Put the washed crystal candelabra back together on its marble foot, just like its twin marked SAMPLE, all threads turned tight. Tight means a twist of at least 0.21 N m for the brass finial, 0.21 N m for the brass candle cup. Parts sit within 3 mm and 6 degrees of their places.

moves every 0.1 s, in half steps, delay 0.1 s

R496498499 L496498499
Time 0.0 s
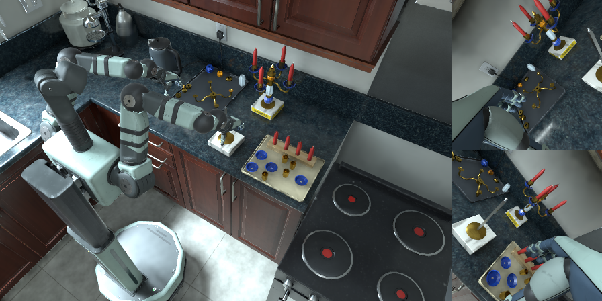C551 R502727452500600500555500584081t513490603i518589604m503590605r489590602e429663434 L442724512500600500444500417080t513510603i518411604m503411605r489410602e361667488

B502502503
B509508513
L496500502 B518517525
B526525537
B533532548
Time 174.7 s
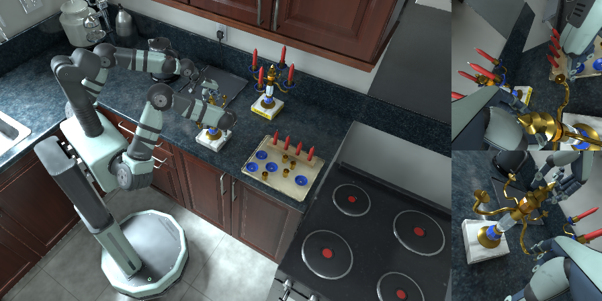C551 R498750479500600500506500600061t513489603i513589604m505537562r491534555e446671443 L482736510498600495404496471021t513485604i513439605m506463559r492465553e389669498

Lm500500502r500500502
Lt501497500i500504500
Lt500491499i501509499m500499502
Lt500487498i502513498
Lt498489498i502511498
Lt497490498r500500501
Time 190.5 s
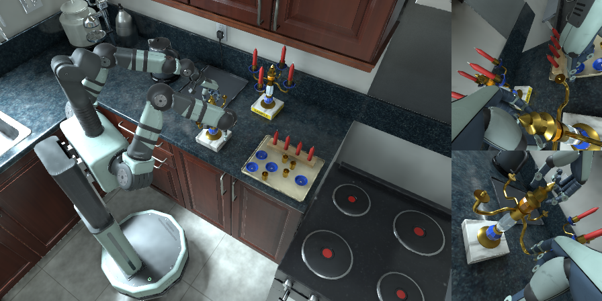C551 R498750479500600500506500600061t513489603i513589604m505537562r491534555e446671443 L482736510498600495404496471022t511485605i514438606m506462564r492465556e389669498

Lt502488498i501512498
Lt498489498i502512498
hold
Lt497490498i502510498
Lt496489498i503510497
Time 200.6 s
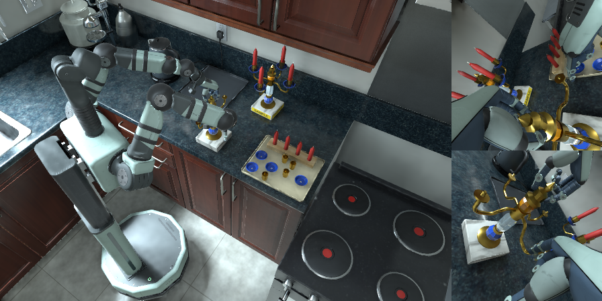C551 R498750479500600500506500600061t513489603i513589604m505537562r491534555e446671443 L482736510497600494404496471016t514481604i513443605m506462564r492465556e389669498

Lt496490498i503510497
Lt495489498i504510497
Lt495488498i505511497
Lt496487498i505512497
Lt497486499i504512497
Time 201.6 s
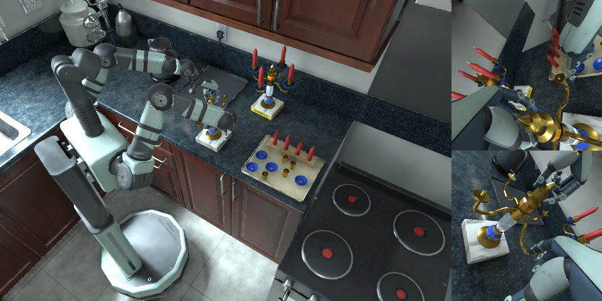C551 R498750479500600500506500600061t513489603i513589604m505537562r491534555e446671443 L482736510497600495404496471009t498477604i526447606m506462564r492465556e389669498

Lt505506500i496494500
Lt512507500i488493500
Lt516506500i484494500
Lt513502499i489498499
Lt507496499i495505499
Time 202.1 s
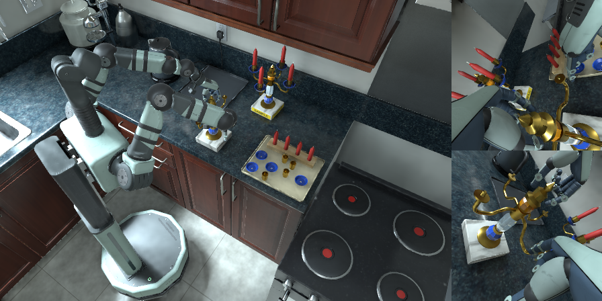C551 R498750479500600500506500600061t513489603i513589604m505537562r491534555e446671443 L482736510497600495404496471021t507484605i517439606m506462564r492465556e389669498

Lt502490498i500511498
Lt500488498i501513498
Lt498490498
Lt497490498i502510498
Lt496490498i503510497
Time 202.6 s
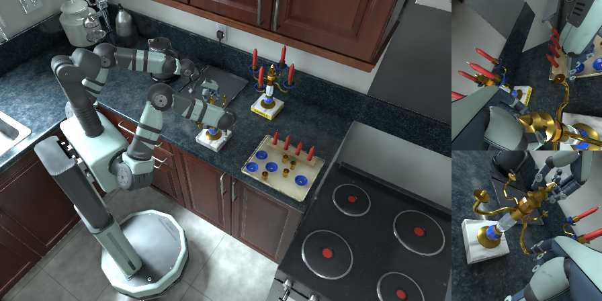C551 R498750479500600500506500600061t513489603i513589604m505537562r491534555e446671443 L482736510497600494404496471016t513481604i512443605m506462564r492465556e389669498

Lt495489498i504510497
Lt495488498i505511497
Lt495487498i505511497
Lt496486499i504512498
Lt497486499i502513497
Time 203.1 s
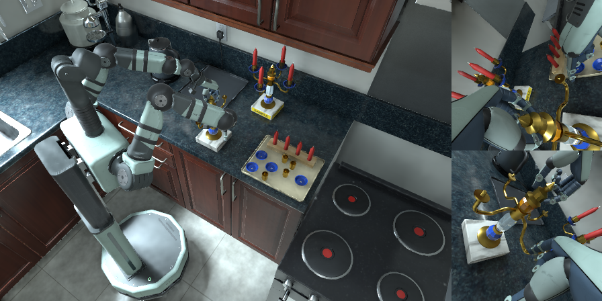C551 R498750479500600500506500600061t513489603i513589604m505537562r491534555e446671443 L482736510497600494404496471013t505479604i520445605m506462564r492465556e389669498

Lt499487499
Lt495499500i503502500
Lt495502500i504498500
Lt496503500
Lt502506500i498495500
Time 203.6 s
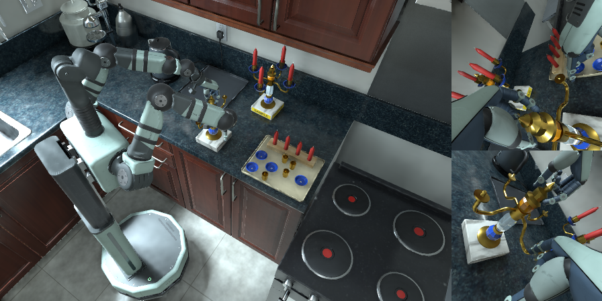C551 R498750479500600500506500600061t513489603i513589604m505537562r491534555e446671443 L482736510497600495404496471010t497477605i528447606m506462564r492465556e389669498

Lt509507500i491493500
Lt516507500i486493500
Lt515505500i487496500
Lt509499499i493502499
Lt503492499i498509499
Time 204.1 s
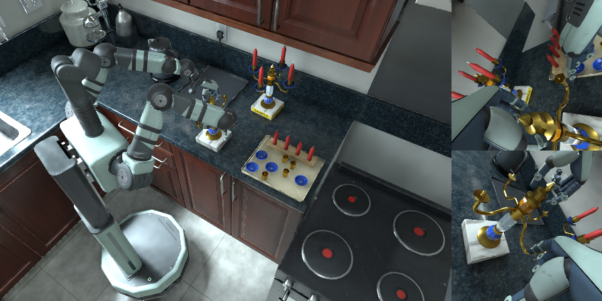C551 R498750479500600500506500600061t513489603i513589604m505537562r491534555e446671443 L482736510497600495404496471023t512485605i513438606m506462564r492465556e389669498

Lt501487498i501513498
Lt498489498i502511498
hold
Lt496490498i502510497
Lt496490498i503511497
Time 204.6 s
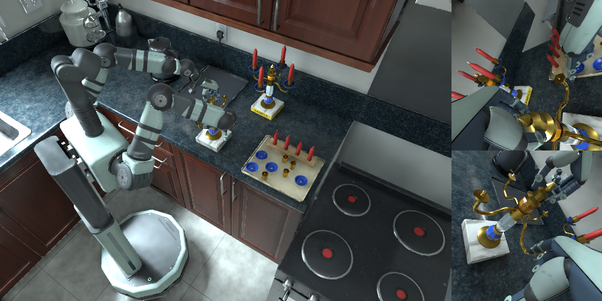C551 R498750479500600500506500600061t513489603i513589604m505537562r491534555e446671443 L482736510498600495404496471015t513481604i513443605m506462564r492465556e389669498

Lt495489498i504511497
Lt495487498i505511497
Lt496486498i505512497
Lt497486498i503512497
Li501512497
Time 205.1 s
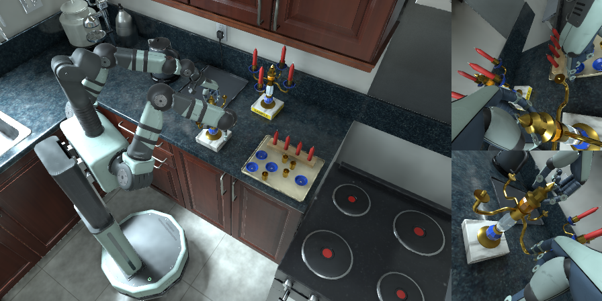C551 R498750479500600500506500600061t513489603i513589604m505537562r491534555e446671443 L482736510497600495404496471012t504478604i522446605m506462564r492465556e389669498

Lt495498500i503502500
Lt495501500i504499500
Lt495502500i504498500
Lt499504500i500496500
Lt506507500i494494500
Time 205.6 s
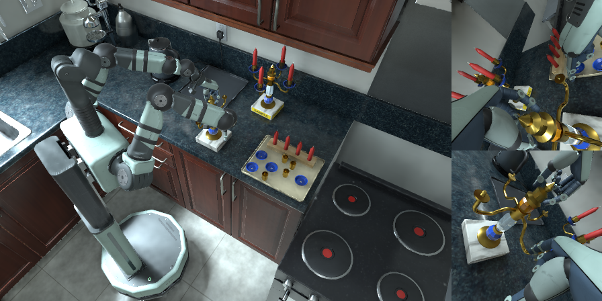C551 R498750479500600500506500600061t513489603i513589604m505537562r491534555e446671443 L482736510497600495404496471012t496478604i529446605m506462564r492465556e389669498

Lt513507500i487493500
Lt516506500i486495500
Lt511501500i490500500
Lt506495499i496506499
Lt502489498i500511498
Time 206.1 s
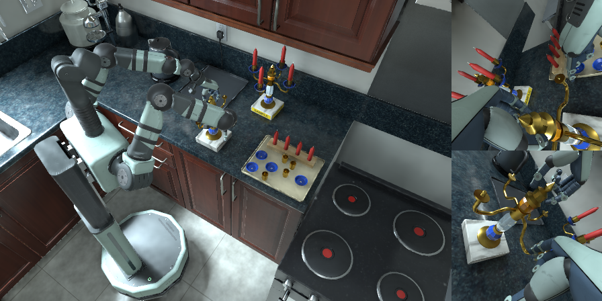C551 R498750479500600500506500600061t513489603i513589604m505537562r491534555e446671443 L482736510497600495404496471022t513485604i513439605m506462564r492465556e389669498

Lt501487498i502512498
Lt498490498
Lt497490499i502510498
Lt496490498i503510497
Lt495489498i504511497
Lt495488498i505511497
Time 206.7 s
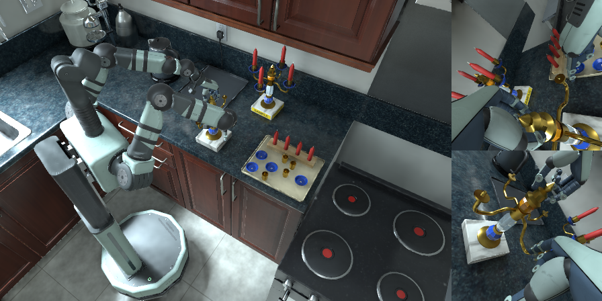C551 R498750479500600500506500600061t513489603i513589604m505537562r491534555e446671443 L482736510498600495404496471015t512481604i514443605m506462564r492465556e389669498

Lt495487498i504512497
Lt496486498i503513497
Lt498486499
Lt500487499i500512497
Lt496499500i504501500
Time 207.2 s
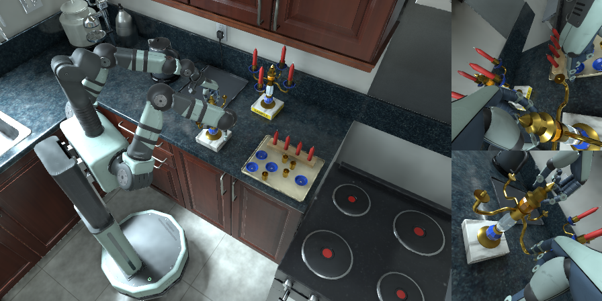C551 R498750479500600500506500600061t513489603i513589604m505537562r491534555e446671443 L482736510497600495404496471010t502477604i524447605m506462564r492465556e389669498

Lt495502500i505498500
Lt497504500i503497500
Lt503506500i497494500
Lt510508500i489493500
Lt515507500i484494500
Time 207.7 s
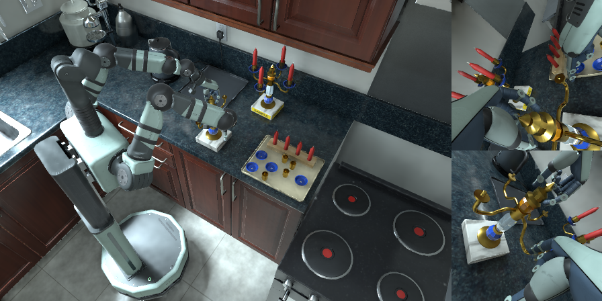C551 R498750479500600500506500600061t513489603i513589604m505537562r491534555e446671443 L482736510497600495404496471014t497479605i528444605m506462564r492465556e389669498

Lt514503500i488498500
Lt508497499i494503499
Lt503491499i499509499
Lt501487498i501512498
Lt498490498i502511498
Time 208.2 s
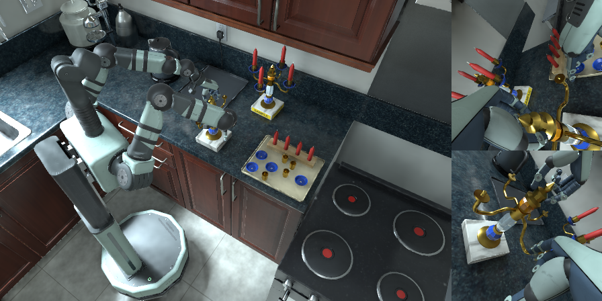C551 R498750479500600500506500600061t513489603i513589604m505537562r491534555e446671443 L482736510497600495404496471017t514482604i512442605m506462564r492465556e389669498

Lt497490498
Lt496490498i503510498
Lt496490498i504511497
Lt495489498i504511497
Lt495487498i504512497
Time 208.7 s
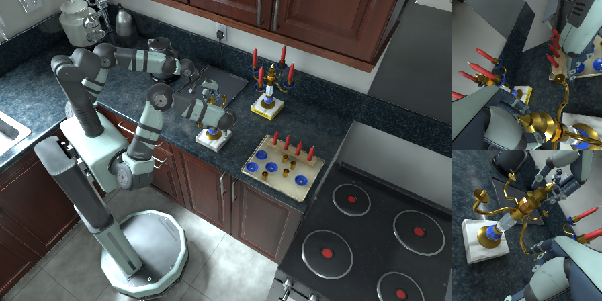C551 R498750479500600500506500600061t513489603i513589604m505537562r491534555e446671443 L482736510497600495404496471015t511481604i515444606m506462564r492465556e389669498

Lt496487498i504512497
Lt497486499i502512497
Li500512497
Lt496498500i503502500
Lt495501500i504499500
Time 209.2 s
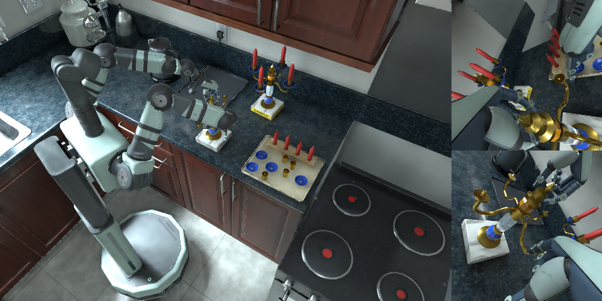C551 R498750479500600500506500600061t513489603i513589604m505537562r491534555e446671443 L482736510497600495404496471009t501477605i524447605m506462564r492465556e389669498

Lt495503500i504497500
L496500499t500505500i499495500
Lt508507500i493493500
Lt515507500i486494500
Lt515505499i486496500
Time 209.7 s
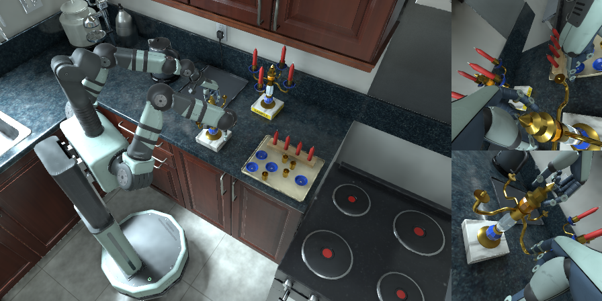C551 R498750479500600500506500600061t513489603i513589604m505537562r491534555e446671443 L482736510498600495404496471016t499481605i525442606m506462564r492465556e389669498

Lt510500499i491501500
Lt504493499i497507499
Lt502488498i501512498
Lt498489498i502512497
Li502510498
